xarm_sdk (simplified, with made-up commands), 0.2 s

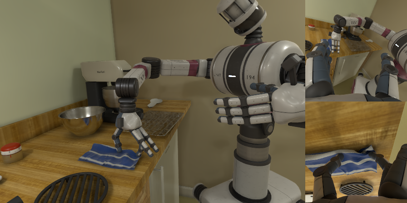R 637 -60 20, 9 8 -99, -63 78 0, 63, tips 0 -41 145, 23 103 129, 0 40 146, -23 103 129. L 428 241 241, 14 -99 -7, -95 -16 26, 126, tips 0 76 145, 23 -74 147, 0 -74 147, -23 -74 147. Camera 816 556 347, -41 -88 -22, -90 43 -5
right.set_servo_cartesian([636.9, -60.4, 19.8, 179.8, 6.9, -141.1])
right.set_gripper_position(428)
right.move_thumb(0.0, -41.1, 144.9)
right.move_index(23.0, 102.8, 129.0)
right.move_middle(0.0, 40.1, 146.1)
right.move_ring(-23.0, 102.8, 129.0)
left.set_servo_cartesian([427.7, 240.8, 240.9, 105.1, -74.5, -6.3])
left.set_gripper_position(850)
left.move_thumb(0.0, 75.7, 144.9)
left.move_index(23.0, -74.1, 146.5)
left.move_middle(0.0, -74.1, 146.5)
left.move_ring(-23.0, -74.1, 146.5)

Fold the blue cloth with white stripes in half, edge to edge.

right.set_servo_cartesian([624.7, -72.3, 19.8, 179.9, 6.4, -141.6])
right.set_gripper_position(433)
right.move_thumb(0.0, -41.3, 144.9)
right.move_index(23.0, 102.5, 129.2)
right.move_middle(0.0, 39.8, 146.2)
right.move_ring(-23.0, 102.5, 129.2)
left.set_servo_cartesian([427.8, 240.8, 240.7, 105.2, -74.5, -6.4])
